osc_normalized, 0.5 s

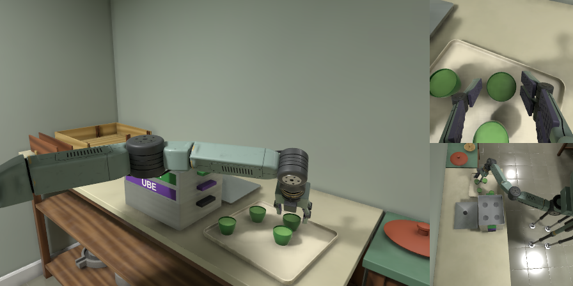R 945 -268 62, 54 30 -79, 48 -88 0, 64. Base. Camera 265 -701 485, 63 73 -27, 76 -64 2

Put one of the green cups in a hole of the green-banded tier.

[-0.001, 0.001, -0.069, 0.000, 0.000, 0.000, -0.07, 0.000, 0.000, 0.000]
